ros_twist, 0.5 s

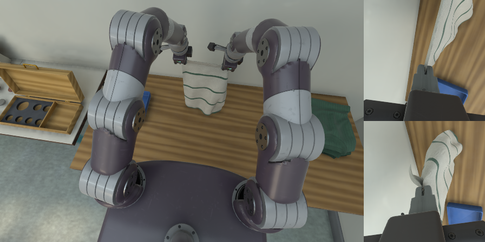R 628 -101 423, 42 7 -90, -91 3 -42, 3. L 635 89 427, 43 -8 -90, -90 0 -43, 2. Base. Head 8 62. Camera 9 9 1021, 46 7 -88, 14 -99 0

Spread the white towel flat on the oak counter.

right_twist: {linear: {x: -0.101, y: 0.002, z: -0.074}, angular: {x: -0.02, y: 0.13, z: 0.00}}
right_gripper: {position: 0.000}
left_twist: {linear: {x: -0.101, y: 0.004, z: -0.074}, angular: {x: 0.02, y: 0.14, z: 0.00}}
left_gripper: {position: 0.000}
cmd_vel: {linear: {x: 0.000, y: 0.000}, angular: {z: 0.000}}
head: {pan: 0.00, tilt: 0.00}
